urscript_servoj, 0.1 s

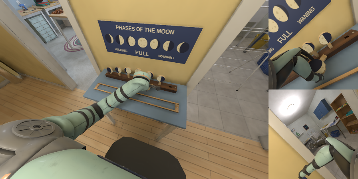R joints 9 130 27 134 -154 61 -6, 483 -225 1317, 80 59 -5, 59 -81 -3, 81, tips 13 -10 103, 18 89 104, 3 90 105. L joints 37 18 -30 115 43 -122 98, 504 92 884, 11 -8 -99, -98 -20 -9, 34, tips 12 -6 104, 12 -69 105, 6 -38 53. Torso joints 233. Base. Head 20 46. Camera 138 26 1348, 54 23 -81, 34 -94 -5
servoj([0.1512, 2.2721, 0.4789, 2.3322, -2.6871, 1.0702, -0.1039]) # right
rq_move(0) # right
set_thumb([0.013, -0.010, 0.103]) # right
set_index([0.018, 0.089, 0.104]) # right
set_middle([0.003, 0.090, 0.105]) # right
servoj([0.6502, 0.3182, -0.5317, 2.0062, 0.7545, -2.1377, 1.7029]) # left
rq_move(146) # left
set_thumb([0.012, -0.006, 0.104]) # left
set_index([0.012, -0.069, 0.105]) # left
set_middle([0.006, -0.038, 0.053]) # left
set_torso([0.233])
set_base([0.000, 0.000, 0.0000])
set_head([0.3463, 0.8113])

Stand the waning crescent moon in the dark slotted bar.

servoj([0.1522, 2.2713, 0.4785, 2.3327, -2.6866, 1.0701, -0.1049]) # right
servoj([0.7426, 0.3436, -0.6007, 1.9582, 0.8222, -2.0923, 1.5195]) # left
rq_move(195) # left
set_thumb([0.013, -0.018, 0.104]) # left
set_index([0.014, -0.058, 0.105]) # left
set_middle([0.006, -0.038, 0.052]) # left
set_base([0.000, 0.000, -0.0002])
